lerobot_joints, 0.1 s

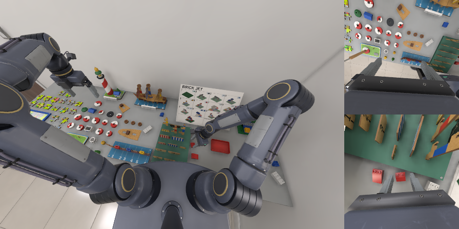R joints 16 50 11 124 -42 14 -68, 337 -127 50, -7 33 -94, 98 21 0, 46. L joints 10 12 -16 77 -15 83 -24, 415 455 397, 0 0 -100, 0 -100 0, 110. Torso joints 563. Base. Camera 44 5 805, 56 3 -83, 6 -100 0
{"right_j1.pos": 15.5, "right_j2.pos": 49.6, "right_j3.pos": 10.6, "right_j4.pos": 124.2, "right_j5.pos": -42.0, "right_j6.pos": 14.0, "right_j7.pos": -68.4, "right_grip.pos": 41, "left_j1.pos": 9.9, "left_j2.pos": 12.4, "left_j3.pos": -15.9, "left_j4.pos": 76.6, "left_j5.pos": -14.9, "left_j6.pos": 83.0, "left_j7.pos": -24.4, "left_grip.pos": 100, "t1.pos": 562.7, "forward.pos": 0.0, "left.pos": 0.0, "turn_left.pos": 0.0}

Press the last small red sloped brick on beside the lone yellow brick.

{"right_j1.pos": 16.0, "right_j2.pos": 51.9, "right_j3.pos": 9.1, "right_j4.pos": 123.6, "right_j5.pos": -43.1, "right_j6.pos": 12.0, "right_j7.pos": -68.9, "right_grip.pos": 41, "left_j1.pos": 9.9, "left_j2.pos": 12.4, "left_j3.pos": -15.9, "left_j4.pos": 76.5, "left_j5.pos": -14.9, "left_j6.pos": 83.0, "left_j7.pos": -24.4, "left_grip.pos": 100, "t1.pos": 562.7, "forward.pos": 0.1, "left.pos": 0.2, "turn_left.pos": 0.0}
